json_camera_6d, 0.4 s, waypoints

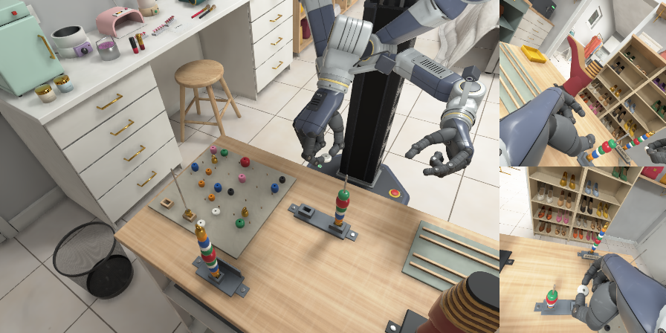R 154 -12 638, 27 83 48, -82 46 -34, 7, tips 18 30 107, 18 61 108, 6 44 65, -10 42 58, -22 41 52. L 346 -8 641, -91 41 -4, -32 -65 68, 21, tips 15 -21 125, 15 -72 125, 6 -44 74, -10 -40 66, -22 -39 60. Base. Camera 652, -9 -70 -71
{"right": {"position": [0.154, -0.012, 0.638], "rotation": [0.501, 0.305, -0.810, -0.823, 0.458, -0.337], "gripper": 0.007, "thumb": [0.018, 0.030, 0.107], "index": [0.018, 0.061, 0.108], "middle": [0.006, 0.044, 0.065], "ring": [-0.010, 0.042, 0.058], "little": [-0.022, 0.041, 0.052]}, "left": {"position": [0.346, -0.008, 0.641], "rotation": [-0.258, -0.635, -0.728, -0.324, -0.653, 0.684], "gripper": 0.021, "thumb": [0.015, -0.021, 0.125], "index": [0.015, -0.072, 0.125], "middle": [0.006, -0.044, 0.074], "ring": [-0.010, -0.040, 0.066], "little": [-0.022, -0.039, 0.060]}, "base": [0.000, 0.000, 0.000]}

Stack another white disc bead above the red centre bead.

{"right": {"position": [0.189, 0.011, 0.607], "rotation": [0.468, 0.319, -0.824, -0.847, 0.429, -0.314], "gripper": 0.000, "thumb": [0.018, 0.034, 0.105], "index": [0.019, 0.055, 0.105], "middle": [0.006, 0.045, 0.065], "ring": [-0.011, 0.042, 0.058], "little": [-0.021, 0.040, 0.053]}, "left": {"position": [0.346, -0.008, 0.641], "rotation": [-0.259, -0.634, -0.728, -0.323, -0.654, 0.684], "gripper": 0.021, "thumb": [0.015, -0.021, 0.125], "index": [0.015, -0.072, 0.125], "middle": [0.006, -0.044, 0.074], "ring": [-0.010, -0.040, 0.066], "little": [-0.021, -0.039, 0.060]}, "base": [0.000, 0.000, 0.000]}
